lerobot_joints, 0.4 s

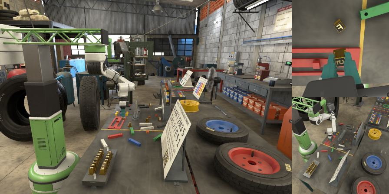R joints -89 76 120 143 -57 -85 -68, 506 59 100, 0 0 -100, 15 -99 0, 17. Torso joints 503. Base. Camera 749 -1231 588, -5 97 -25, 100 5 1
{"j1.pos": -89.4, "j2.pos": 75.9, "j3.pos": 119.9, "j4.pos": 143.3, "j5.pos": -57.3, "j6.pos": -84.6, "j7.pos": -67.9, "grip.pos": 19, "t1.pos": 503.3, "forward.pos": 0.0, "left.pos": 0.0, "turn_left.pos": 0.0}

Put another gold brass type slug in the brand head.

{"j1.pos": -69.4, "j2.pos": 67.4, "j3.pos": 115.8, "j4.pos": 143.1, "j5.pos": -56.1, "j6.pos": -93.9, "j7.pos": -74.0, "grip.pos": 0, "t1.pos": 503.3, "forward.pos": 0.1, "left.pos": 0.0, "turn_left.pos": 0.0}
